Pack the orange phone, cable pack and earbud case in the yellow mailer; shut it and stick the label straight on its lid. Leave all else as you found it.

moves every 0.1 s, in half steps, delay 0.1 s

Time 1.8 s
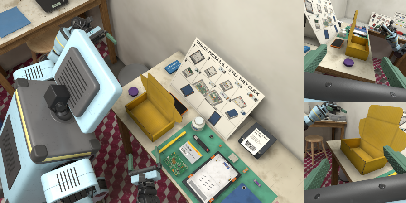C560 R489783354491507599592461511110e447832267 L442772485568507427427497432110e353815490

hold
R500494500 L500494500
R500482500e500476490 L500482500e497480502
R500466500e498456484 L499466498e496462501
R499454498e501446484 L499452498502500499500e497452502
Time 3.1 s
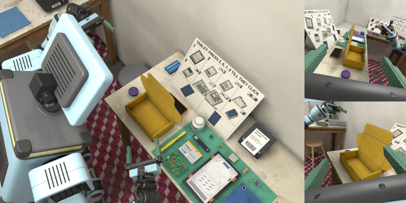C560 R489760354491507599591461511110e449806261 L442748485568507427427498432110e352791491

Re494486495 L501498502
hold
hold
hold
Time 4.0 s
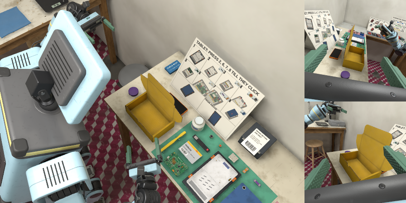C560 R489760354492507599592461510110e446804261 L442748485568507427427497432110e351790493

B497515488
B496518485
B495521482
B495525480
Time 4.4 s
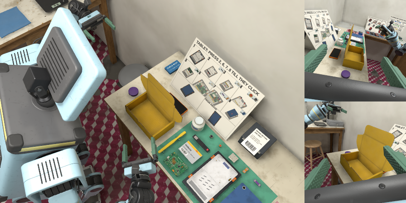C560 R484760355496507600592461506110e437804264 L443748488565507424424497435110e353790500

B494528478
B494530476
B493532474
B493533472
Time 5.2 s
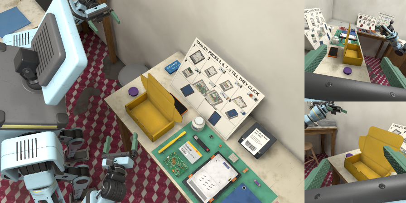C560 R466760363512507599592461492110e404804281 L447748501552507415415497448110e360790528

B492538469
B492538469
B492538468
B493537469
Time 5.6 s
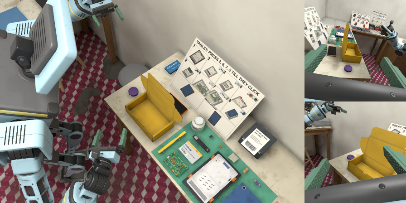C560 R456760369521507597591461483110e387804294 L450748508543507410410497457110e367790543

B493536471
B493534473
B493532474
B493530475
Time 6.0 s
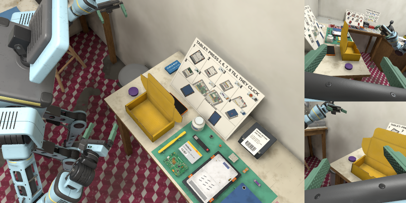C560 R448760375530507595589461475110e372804306 L454748515535507407406497465110e374790556

B494528477
B495525480
B495522482
B496518484
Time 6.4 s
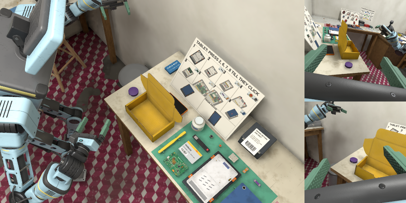C560 R442760381536507593587461469110e362804316 L457748519529507404404497471110e380790566

B497515487
B497512491
B498508494
B499504496
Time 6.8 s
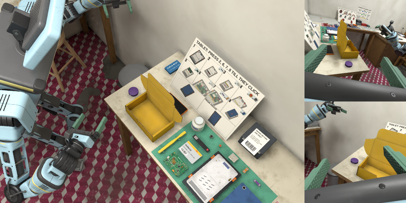C560 R439760384540507592586461466110e357804321 L459748521525507403403497475110e383790570

hold
hold
hold
hold
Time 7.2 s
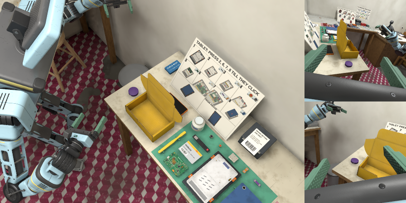C560 R438760383540507591585461465110e357804321 L460748521525507403403497475110e383790570

L516512481500500500482
L534524458503500500500
L552538438508496504500
L568550426515492507500
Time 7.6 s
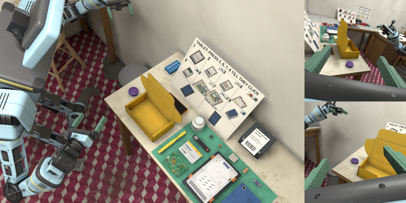C560 R438760384540507591585461465110e357804321 L465752515525508404403496475092e387790569

L580556423521490509500
L588558427527488510500
L591558432528486512500e580482477
L595558429528486512500
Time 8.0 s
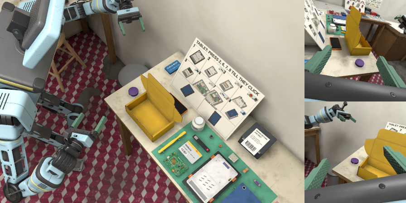C560 R438760384540507591585461465110e357804321 L482765499531527409406494467092e402785566

L593554428527488510500
L592550426527486510500
L585548419528486512500
L574544412528486512500
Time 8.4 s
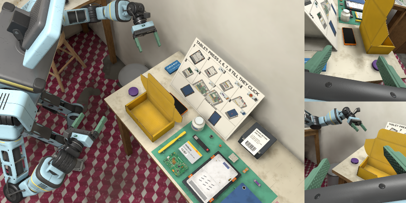C560 R438760384540507591585461465110e357804321 L503777483535547419410494457092e422782553

L560544402528486512500
L544544394528486512500
L534546389527486510500
L528548391527486510500
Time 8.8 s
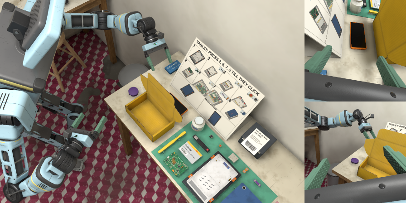C560 R438760384540507591585461465110e357804321 L514787461536566434415496448092e437779534

L527558401527488510500
L528562416523490508500
L523554439514492505500
L518538463
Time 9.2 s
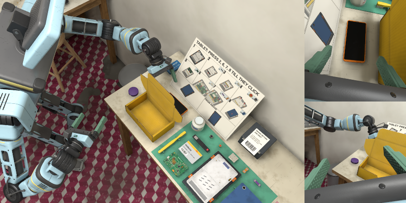C560 R438760383540507591585461465110e357804321 L520800441536579450419500441092e444776515

L510522483
hold
hold
hold
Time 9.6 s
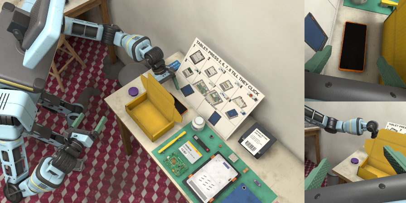C560 R438760384540507591585461465110e357804321 L522804437536580451420500440092e444776512

L506516495
L513532488500498500500
L513538483
L514536485
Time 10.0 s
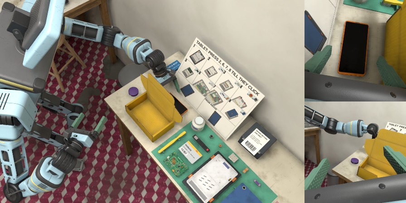C560 R438760383540507591585461465110e357804321 L524809435536580452420500440092e444777508

L514532485500498500500
L514528485
L511524485
L511520487
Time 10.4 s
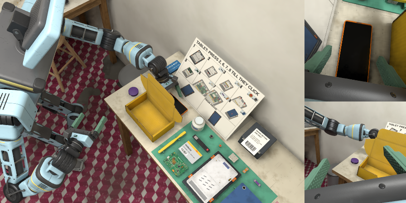C560 R438760384540507591585461465110e357804321 L527816432537580452421500439092e444777503

L505512494
hold
hold
L500500500500500500460
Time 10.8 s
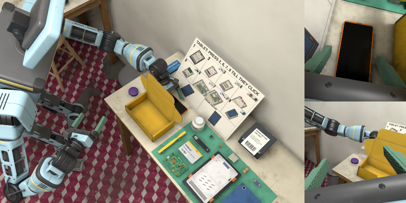C560 R438760384540507591585461465110e357804321 L528818431537580452421500439092e444777501

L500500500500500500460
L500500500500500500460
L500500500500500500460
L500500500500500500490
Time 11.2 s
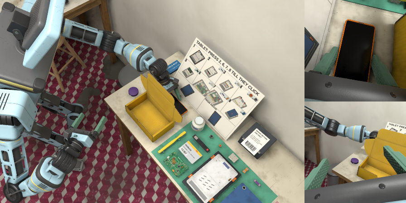C560 R438760383540507591585461465110e357804321 L528818431537580452421500439067e444777501

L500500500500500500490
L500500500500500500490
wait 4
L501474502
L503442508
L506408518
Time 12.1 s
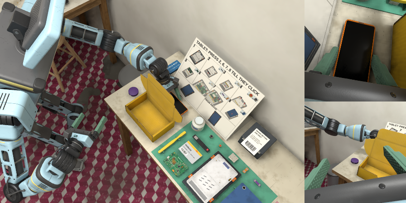C560 R438760383540507591585461465110e357804321 L528812432537580452421500439068e445775502

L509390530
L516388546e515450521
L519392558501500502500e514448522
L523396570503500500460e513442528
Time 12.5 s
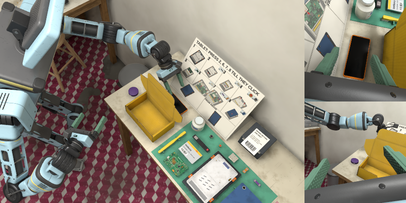C560 R438760383540507591585461465110e357804321 L531787441537580452421500439057e449764508

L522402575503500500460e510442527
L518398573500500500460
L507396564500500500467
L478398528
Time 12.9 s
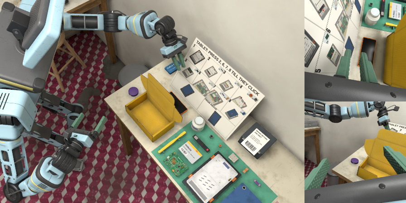C560 R438760384540507591585461465110e357804321 L534765456537580452421500439004e451751514

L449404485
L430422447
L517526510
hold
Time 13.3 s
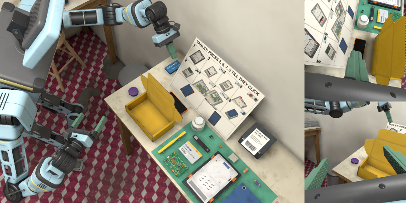C560 R438760383540507591585461465110e357804321 L528753454537580453420501439000e451747515

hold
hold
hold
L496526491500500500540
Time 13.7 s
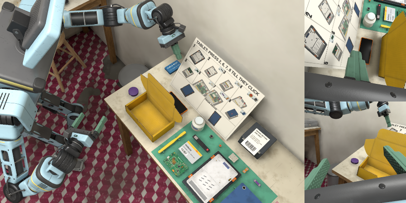C560 R438760383540507591585461465110e357804321 L531756456537580452421500439000e451748515

L493558480500500500540
L487586472500502500540
L479604468500502500540
L469614461498502501540
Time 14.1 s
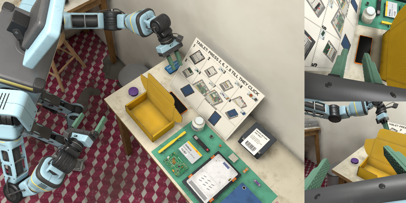C560 R438760383540507591585461465110e357804321 L529771452536580452420500440038e450755516

L466612456497502500540
L474608450499502498527
L487598448500502500500e485554469
L500576458
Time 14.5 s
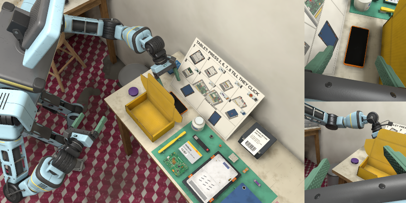C560 R438760384540507591585461465110e357804321 L523798441536580452419500441086e445773514

L509550471
L508522487
L502508496
hold
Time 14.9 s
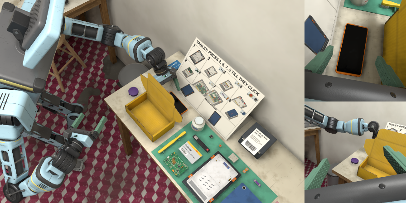C560 R438760383540507591585461465110e357804321 L524804437536580451419500441086e445775510

hold
L506516495
L513532491
L515538489
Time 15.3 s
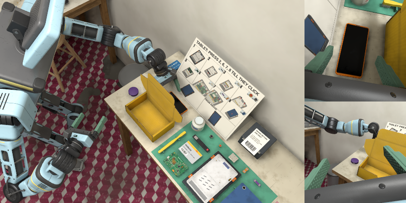C560 R438760384540507591585461465110e357804321 L525808436535580451419500441086e445776508

L516534488500498500500
L512530486
L512528486
L512526486
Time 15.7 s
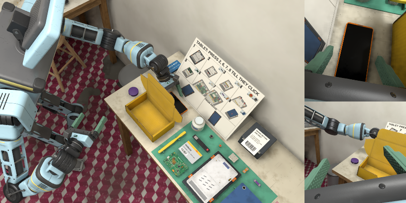C560 R438760384540507591585461465110e357804321 L528815433536580452420500440086e445776502

L511520487
L507510493
hold
L502504499
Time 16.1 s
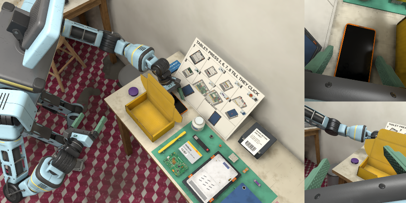C560 R438760384540507591585461465110e357804321 L530818431536580451420500440086e445775499

L502504499502500499460
L502504499502500499460
L502504499500498497460
L504504502499498498460
